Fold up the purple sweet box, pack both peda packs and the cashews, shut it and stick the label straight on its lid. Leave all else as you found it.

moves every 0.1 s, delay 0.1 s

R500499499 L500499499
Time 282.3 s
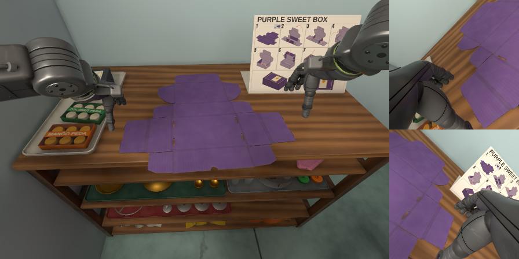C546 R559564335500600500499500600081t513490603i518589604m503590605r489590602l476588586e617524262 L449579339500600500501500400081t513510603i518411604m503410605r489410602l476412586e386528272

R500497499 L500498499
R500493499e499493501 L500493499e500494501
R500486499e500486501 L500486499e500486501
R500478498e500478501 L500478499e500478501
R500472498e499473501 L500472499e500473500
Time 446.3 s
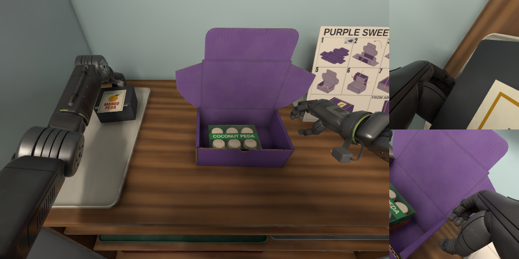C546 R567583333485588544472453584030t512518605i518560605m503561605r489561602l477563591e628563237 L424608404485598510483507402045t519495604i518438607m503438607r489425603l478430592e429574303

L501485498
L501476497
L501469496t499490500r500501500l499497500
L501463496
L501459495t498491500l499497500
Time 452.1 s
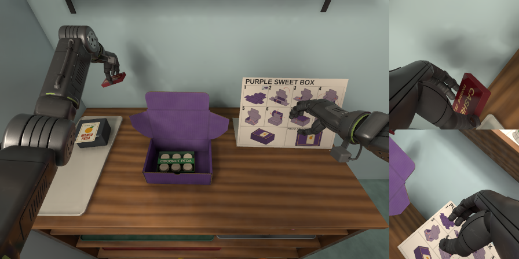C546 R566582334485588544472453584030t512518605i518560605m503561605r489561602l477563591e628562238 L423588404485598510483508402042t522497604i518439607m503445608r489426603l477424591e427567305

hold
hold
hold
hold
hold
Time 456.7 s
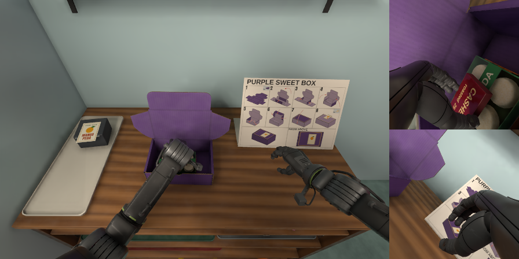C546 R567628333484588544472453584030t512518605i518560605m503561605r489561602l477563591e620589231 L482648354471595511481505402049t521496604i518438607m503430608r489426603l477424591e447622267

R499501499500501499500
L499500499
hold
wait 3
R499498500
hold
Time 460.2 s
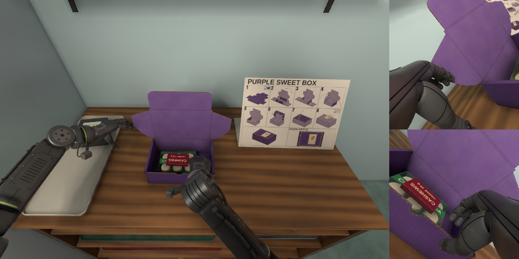C546 R498641332501596527500473596030t512518605i518560605m503561605r489561602l477563591e552628249 L432628367541587527443548433079t513507604i518414605m504415606r489414602l477416588e399600269

R500520498 L506495547
R502514499 L511498533
L508499516
hold
L501499499
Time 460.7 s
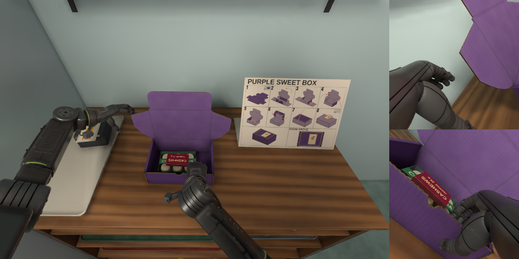C546 R497647331500596527500473596030t512518605i518560605m503561605r489561602l477563591e552628247 L432626381546585526442551436079t513507604i518414605m504415606r489414602l477416588e409594284

hold
hold
hold
R502500499 L502499499
R503500499 L503498500
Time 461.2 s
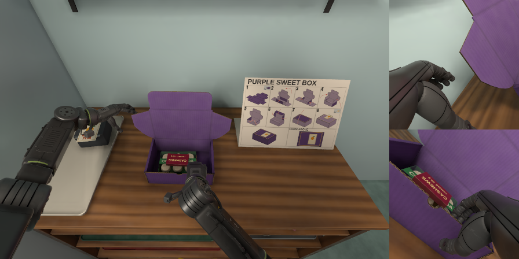C546 R497647332500596527500473596030t512518605i518560605m503561605r489561602l477563591e553628247 L432627382545585526442550436079t513507604i518414605m504415606r489414602l477416588e410594285

R503500499 L503498500
hold
hold
hold
Rt500503500m500498500r500498500l500497500 L503500498t500498500i500502500r500502500l500502501
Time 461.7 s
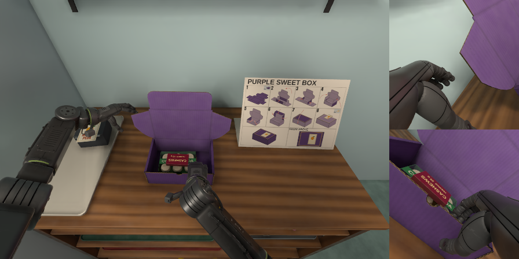C546 R498648332500596527500473596030t512518605i518560605m503561605r489561602l477563591e553628247 L433626382545585526442550436079t513507604i518414605m504415606r489414602l477416588e410594285

R501499499500499500500t500506500i500496500m500495500r500495500l500494500 L505500497t500492500i500508500m500506499r500508500l500506503
Rt500506500r500495500 L508500497t499487500i500512500m500511499r500513500l500511504
Rt500506500m500495500r500495500l500495500 L508499498t499488500i500512500m500511500r500513500l500511503
Rt500505500i500496500m500495500r500495500l500495500 L509499499t500488500i500512500m500512500r500513500l500511501
Rt500505500m500495500r500495500l500495500 L508499499500499500500t500487500i500512500m500512500r500512500l500511500
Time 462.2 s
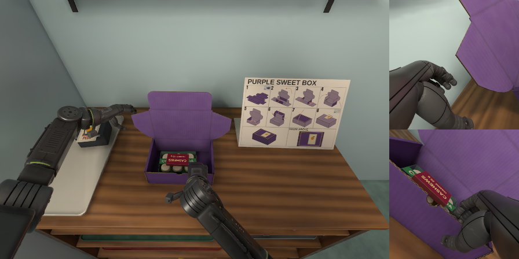C546 R498647332500596527499473596017t513525605i518556605m503554605r489554602l476556591e554628247 L435627382545585526442550436052t512493604i517429605m504427605r490429602l477430592e410595285

Rt500505500i500496500m500495500r500495500l500495500 L509499499t500494500i500511500m500512500r500505500l500503500
Rt500505500i500496500m500495500r500495500l500495500 L509499498t500496500i500505500m500505500r500505500l500504500
Rt500505500i500496500m500495500r500495500l501495500 L509499498t500497500i500503500m500505500r500503500
Rt500505500i500496500m500495500r500495500l501495500 L508499498
Rt500505500i500496500m500495500r500494500l500495500 L508498499i500503500m500501500
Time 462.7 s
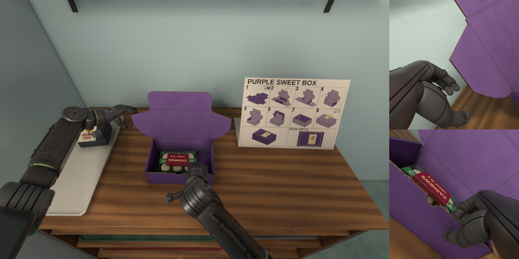C546 R498647332500596527499473596004t513532605i518550605m503547606r489547602l477549592e554628247 L439627382545585526442550436032t513484605i517439605m504439605r490438602l477437592e411596284

R501500499t500505500i500496501m500495500r500497500l500501500 L508498499t501490498i500506499m500503499
R501502499t500501499i500496500m500500499r500500499 L509498499t500498500i500501500m500501500
R501504499i500495500 L508499496501500500500t500501500i500498500m499500500
R501506499t501510497i500496498m501496498r501497499l500499500 L505499484501499500500
R501507499t502522492i499491496m501491497r501497499l500499500 L502499471501498500500t500502500m500499500
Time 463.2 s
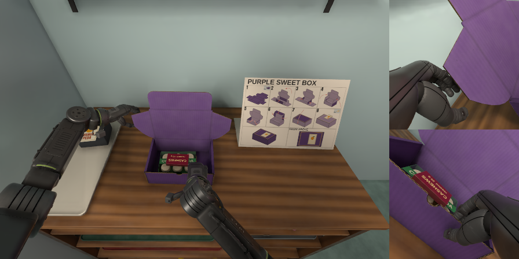C546 R498648332500596527499473596000t513533605i518546606m503546605r489546602l477549592e553628247 L441627381545585527443551436029t513481604i517440605m503440605r490439602l477437592e410598282

R501506498t504532484i499485492m501489495r501496498l500498500 L500499460501496501500e470513458
R501506499t504534482i499484492m501489495r501495498l501498499 L501499457502495502500
Rt505532482i500483492m501488494 L506500457503493503500
Rm500487494r501494498l501497499 L513501458503491503500
Rm498487493l501498500 L522500462504488504500
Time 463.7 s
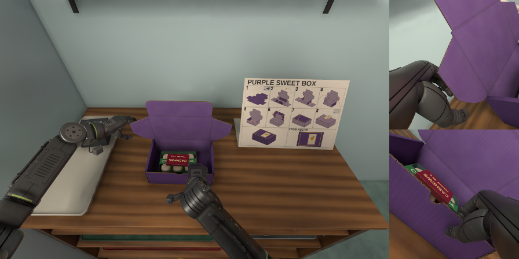C546 R498649332500596527498473596000t513536605i517546605m507546606r490546603l477549592e554629247 L443627363537586535448550431030t513482604i517439605m504439605r490439602l477437592e397603263

Rm497486493 L530497467505485505500
L537492478506483504500e514525475
R501505500 L540489488506481503500i501501500
Rm502488494l501497499 L539487500505479501500
L535488506503478500500
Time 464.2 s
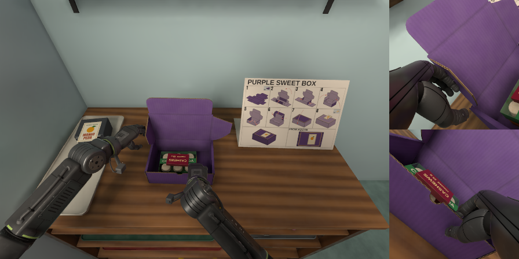C546 R498649333500596527498473596000t513537604i517546605m504546607r490546603l477549592e554629248 L458624356522584549465554423029t513482604i517441605m504439605r490439602l477437592e405614252

L523492507502484500500i501499500
Rt504530483m498486492l500497499 L512496504i501498500
L504499502500497501500
hold
Li501497500
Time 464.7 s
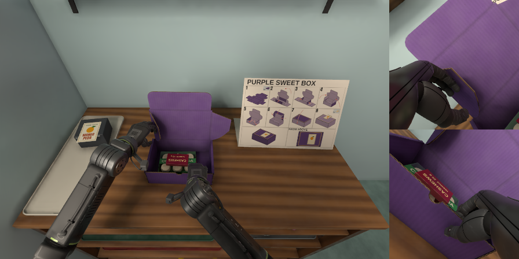C546 R498649333500596527498473596000t513536605i517546605m507546606r490546603l477548592e554629248 L462622358516584552474554420029t513482604i518441605m504439605r490439602l477437592e418621253

hold
Rm497485491l501497499
Li500498501
hold
Rt505530483m499486492 Li500498501
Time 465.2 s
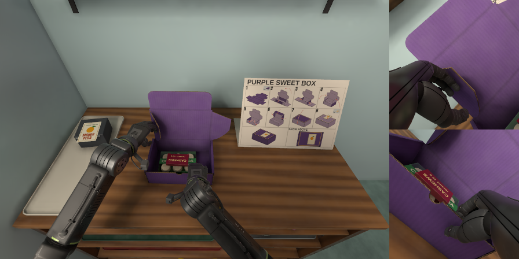C546 R498649333500596527498473596000t513537604i517546605m505546606r490546603l477549592e554629248 L462622358516584552474554420030t513482604i518439605m504439605r490439602l477437592e418621253

hold
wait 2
R501501500t502516493i500491496m499492496r500497499l500499500 L491499493i500499500
R502497500t499500500i500499500m499500500r500499500l499500500 L482499485
R502492500t500499500i500501500m500501500r500501500l500501500 L476499478
R501486499t500499500i500502500m501502500r500502500l500502500 L476499475
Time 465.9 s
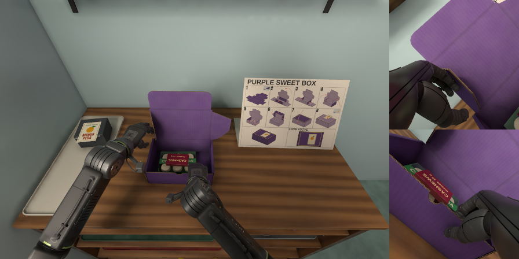C546 R498649332500596527499473596000t513534605i517547606m504547607r490547603l477549592e554628247 L457622354516584552474554420030t513482604i518438606m504439605r490439602l477437592e413620248

R501475499t500499499i500502499m501502499r500503500l500502500 L477498473
R504468499501499501500t500499499i500503500m501503500r500503500l500503500 L481500472499499500500i500501499
R516471502502493501500t500491499i500508500m500507499r500507500l500508500e520497509 L492505476496496501500
R530480505503487501500t500485499i500513500m499511499r500512499l500509500 L505511482492493502500i500501500
R542486508504482501500t500486500m498511499l500508500 L515514487489491502500
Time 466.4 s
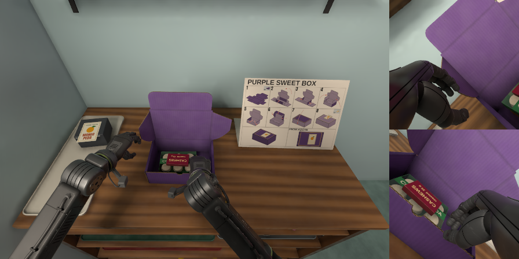C546 R505638334497596529490471595021t513523604i517557605m505556605r490557602l477558592e560628250 L451625343513587548478549416030t513482604i518439605m504439605r490439602l477437592e410619238

R546488509504480501500i500506500l500506500 L519515489488490503500
R546488508505480501500t500497500 L518515488488490503500
R545488508505480501500 L517515488488490503500
R544488508505480502500 L516515487488490502500
R544489510504480502500 L517515488488490502500
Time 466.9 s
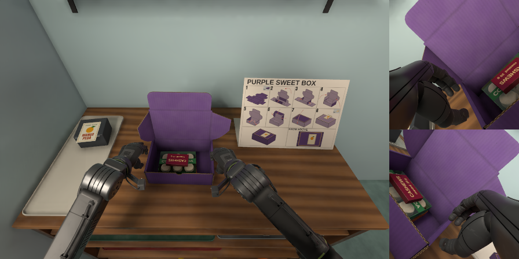C546 R521633337487594533465465587030t513518604i517561605m504561605r490561602l477563592e587619251 L457631338505594534488535407030t513482604i518439606m504439605r490439602l477437592e422625238

R539491517503480504500 L522515490492493502500
R534492525502480506500 L528514492
R530493530501480509500 L531514493
R529493533501480509500 L531513493e515504499
R530493534501482509500e518460530 L527514493e505501502
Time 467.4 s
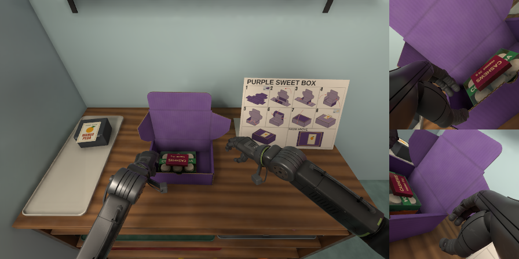C546 R534630347469591529443458571030t513518604i517561605m504561605r490561602l477563592e608598260 L468638334501596528494528404030t513482604i518439606m504439605r490439602l477437592e433628237

R531493535501483508500e500483524 L522514494e502501501
R528492536501483509500 L514515496
R523492536502482509500 L506516497
R511493542502487508500 L501517498
R497496548 L499517499
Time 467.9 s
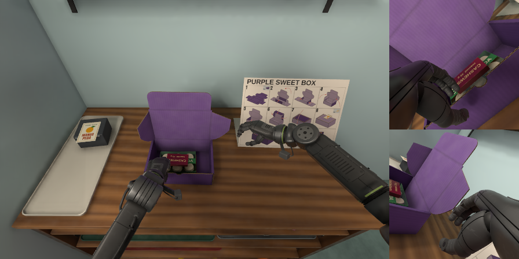C546 R546627366451585520433449554030t513518604i517561605m504561605r490561602l477563592e601597272 L474645333501596528494528404030t513482604i518439606m504439605r490439602l477437592e433628236

R491498539 L499513499
R492499521
R496499506501500499500
R499498499501500499500
hold
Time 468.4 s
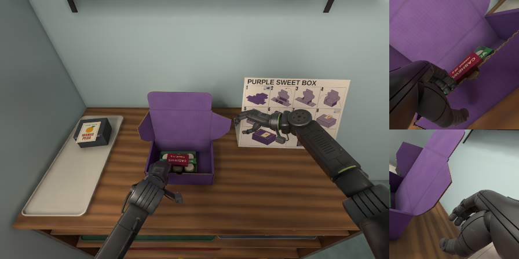C546 R544627373450585520433448553030t513518604i517561605m504561605r490561602l477563592e593596281 L474648333501596528494528404030t513482604i518439606m504439605r490439602l477437592e434629235

hold
hold
R498500499 L498500500
R497499498 L497500499
R497499498 L497500499
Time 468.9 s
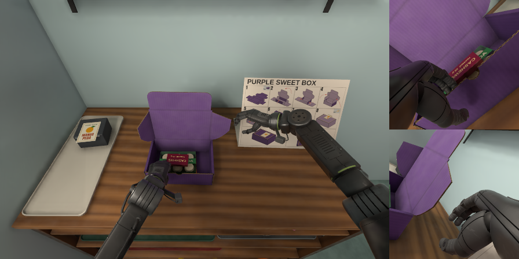C546 R543627373451585520433449553030t513518604i517561605m504561605r490561602l477563592e593596281 L474648333501596528494528404030t513482604i518439606m504439605r490439602l477437592e433628235

hold
R498499499
L499499499
hold
L499499499i500502500r500501500l500501500
R497499499 Lt500496501i500506500m500504501r500505500l500505500
R494499500
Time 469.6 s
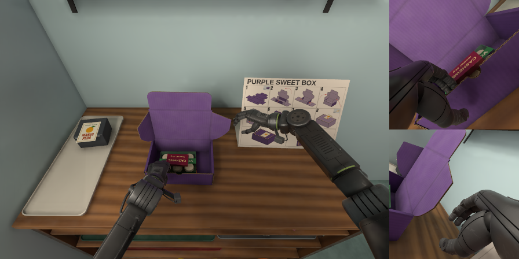C546 R543627373451585520433449553030t513518604i517561605m504561605r490561602l477563592e593596281 L474648333501596528494528404029t513482604i518440606m504439605r490439602l477437592e433628235

R492499500 Lt500496500i500506500m500505500r500505500l500505500
R491499501 Lt500494500i500506500m500506500r500505500l500505500
R491499501 Li500506500m500506500r500505500l500505500
R491499501 Lt500496500i500506500m500505500r500505500l500505500
R491499500 Lt500495500i500506500m500506500r500505500l500505500
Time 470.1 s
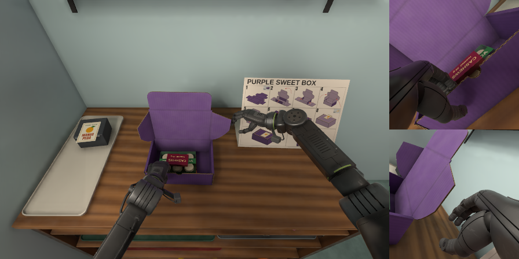C546 R540627374451585519433449553030t513518604i517561605m504561605r490561602l477563592e591597283 L474648333501596528494528404013t513474605i518450606m504447606r490447602l477445592e433628235

R491499500500499500500 Lt500495500i500506500m500506500r500505500l500505500
R491499500 Lt500494500i500506500m500506500r500505500l500506500
R491499501 Lt500494499i500503499m500506499r500505500l500506500
R491499501 Lt500494500i500502499r500505500l500505500
R491499501 Lt500496499i499505499m500501499r500507500
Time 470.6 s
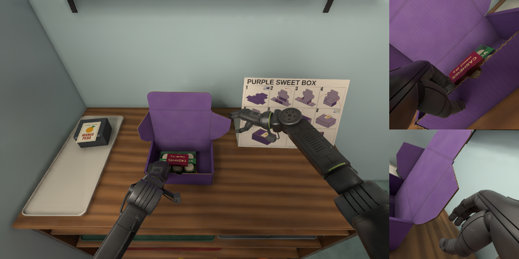C546 R536627375450585519432449553030t513518604i517561605m504561605r490561602l477563592e589597284 L474648333501596528494528404001t513468605i518455606m504455606r489454602l476453592e433628235

R491499500 L499501498t501484493i499511496m500504497r500505499l501502499
R491499500 L499503498t503473486i498517493m500507496l502503499
R492499489500502500500e508501493 L499505499t504468482i498519491m500508496r501506497
R493499474501504499500e523503479 L499507499l501502499
R493500462502510498500e536502467 L499508499t504470483
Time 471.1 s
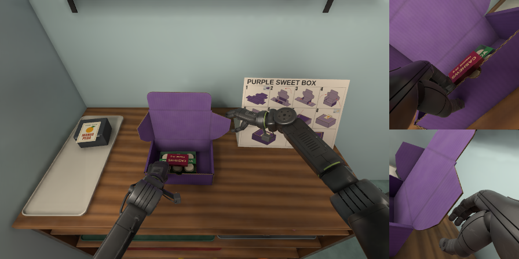C546 R533627374451585520433449553030t513518604i517561605m504561605r490561602l477563592e592597282 L474648333501596528493528404000t513466604i518457606m503456605r489457603l477454592e433628235

R490502458503515497500 L499509499r502506497l500502499
R485502462503518497500
R480499467504518498500e516505474 L499509500
R476497473504518499500e493529471
R475495480504520498500i501500500e471550468
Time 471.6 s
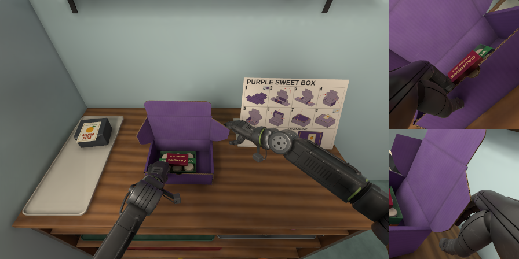C546 R528628359461586533444449565030t513518604i517560605m504561605r490561602l477563592e602599269 L473648334501596528493528404000t513466604i518456606m502456605r489457603l476454592e432628236

R475494486504523497500
R474492493504524497500
R472491499504525498500
R468491506503525499500i501501501 Li498519491m502508496r501505498
R470492509502523499500i501502501
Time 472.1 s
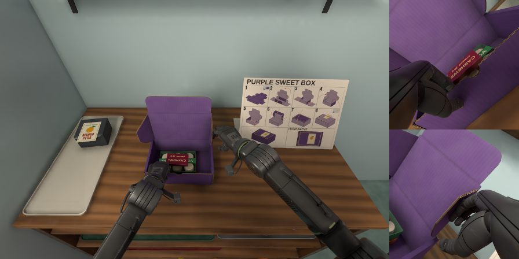C546 R515624355478584550469445578030t513518604i517559605m504561605r490561602l477563592e578621260 L473648334501596528493528404000t513466604i518456606m503456605r489456603l476454592e433628236

R480494508
R490498504i501502500
hold
R499502501499501500500i501503500
hold
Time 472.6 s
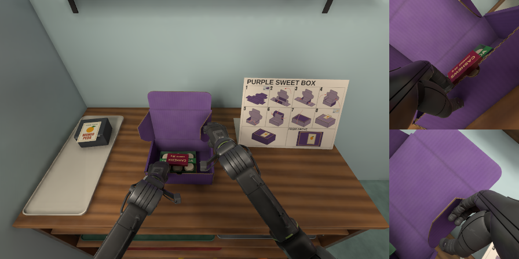C546 R511622357485583553479445581030t513518604i518560605m504561605r490561602l477563592e566624259 L474649334501596528493528404000t513465604i517456606m505456605r490456603l476454592e433629236

hold
hold
hold
R504500497t500495501i500507500m500505500r500505500l500505500 L499503500t502482492i499512495m499505498r500503498l501501500
R508500493t500489500i500514499m500510500r500510500l500511500 L499498500t500497499i500502499m500501500r500501500l500501500
R512500489t500484500i500521498m500515500r500513501l500514499 L499492501t500501500i500499500m500499500r500499500l500499500
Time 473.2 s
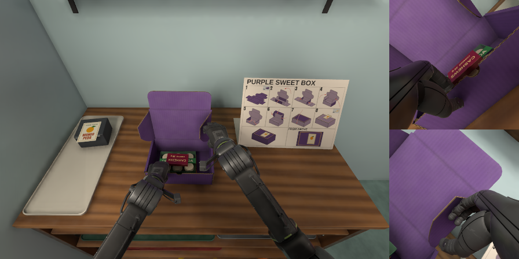C546 R512622356486584553479445581035t513516605i518563606m504563605r490564602l477565592e567624258 L474648333501596528493528404000t513466604i516456606m504456605r489456603l476454592e433629236

R512499488t500482500i500525497m500517500r500517500l500514497 L499486500t500501500i501499500m501499500r500499500l500498500
R513499487t500482499i500524496m500518500r500517500l499513495 L499474499t500501500i500498500m501498500r500498500l499496500
R513499487t500486499i500521494m500514500r500515499l499510495 L496467499500500499500t500502500i500498500m501497500r500497500l500497500
R514498494499498503500i500513494 L481469502502505496500t500508500i500491499m500493499r501494499l501495499
R514497503498496506500i500505497l500504498 L462477505504511493500t500513500i500487499m499488500r501489499l501491500
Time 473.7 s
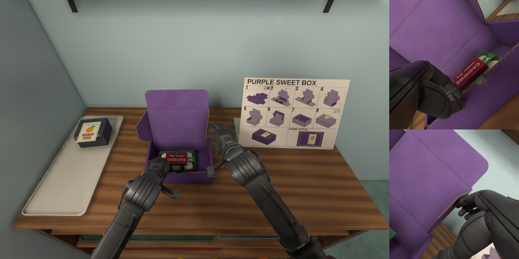C546 R517622351485584553479445581081t513491604i517597600m503588606r489588602l476585588e573624253 L473640333502596527493528404004t513469604i517452606m506453606r489453603l476450592e431628238

R513495509498495509500i500499500 L449482506506515490500t500517500i500484499m498488499r500486500l500487500
R513494511498495510500i500495503 L443483507506516489500t500519500i500483499m499486500r500483500l499482500
R514494510497494510500i500491505 L443483507506516488500t500519500i500482500m499485500r500482500l499481499
R515494510497494510500i500492505 L445482509506515488500t500519500i500482500m499481501r500479500l500482497e425449498
R515495510497494511500 L456481519506512487500t500518500i500483501m499480501r500481500l501484495
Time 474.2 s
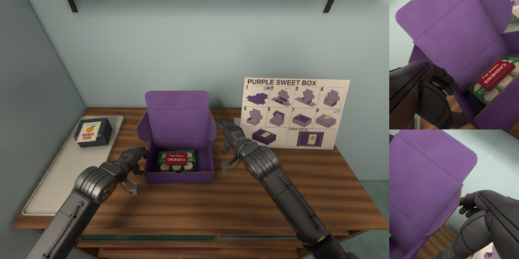C546 R523620355471583548480446582081t513489603i517594602m504589606r490590602l476588586e583619256 L452632336522592532477537410051t513493604i517428605m504432605r490430603l476427592e401614236

R515495510497495511500 L468479531505509486500t500514499i500489500m500481500r500486500l501488495
R516495511497495511500 L480478543504505485500m500488499r500492499l500492496
R516495511498495510500 L487477549504504485500i500496499r500494499
R516495510498494510500 L492476551504503485500
R513494511498495510500 L495477551503503485500
